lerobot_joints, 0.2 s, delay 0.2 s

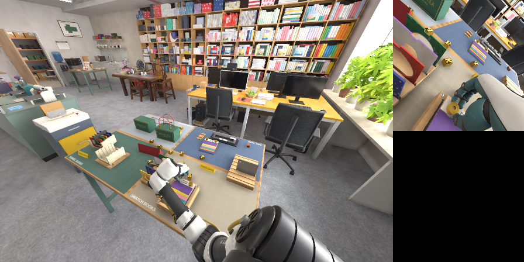R joints 16 5 94 -29 -92 60, 467 -353 77, 0 0 -100, 40 -92 0, 12, tips 8 34 123, 24 62 126, 6 59 124, -10 41 58, -22 40 53. Torso joints 428. Base. Head -46 32. Camera 54 -68 712, 59 -60 -54, -72 -70 0
{"j1.pos": 15.5, "j2.pos": 4.5, "j3.pos": 93.5, "j4.pos": -29.3, "j5.pos": -91.9, "j6.pos": 60.2, "grip.pos": 12, "thumb_x.pos": 8.1, "thumb_y.pos": 33.5, "thumb_z.pos": 122.9, "index_x.pos": 24.0, "index_y.pos": 62.0, "index_z.pos": 125.6, "middle_x.pos": 5.9, "middle_y.pos": 58.9, "middle_z.pos": 123.6, "ring_x.pos": -9.6, "ring_y.pos": 41.3, "ring_z.pos": 58.5, "little_x.pos": -21.7, "little_y.pos": 40.2, "little_z.pos": 52.8, "t1.pos": 428.0, "forward.pos": 0.0, "left.pos": 0.0, "turn_left.pos": 0.0, "pan.pos": -45.8, "tilt.pos": 32.3}

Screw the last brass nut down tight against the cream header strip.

{"j1.pos": 6.6, "j2.pos": 18.6, "j3.pos": 106.2, "j4.pos": 4.9, "j5.pos": -77.8, "j6.pos": 23.4, "grip.pos": 35, "thumb_x.pos": 15.7, "thumb_y.pos": 22.4, "thumb_z.pos": 124.1, "index_x.pos": 24.0, "index_y.pos": 71.0, "index_z.pos": 125.6, "middle_x.pos": 6.7, "middle_y.pos": 70.0, "middle_z.pos": 125.3, "ring_x.pos": -9.6, "ring_y.pos": 40.7, "ring_z.pos": 63.0, "little_x.pos": -21.3, "little_y.pos": 39.2, "little_z.pos": 57.9, "t1.pos": 428.0, "forward.pos": 0.1, "left.pos": 0.0, "turn_left.pos": 0.0, "pan.pos": -45.6, "tilt.pos": 32.3}
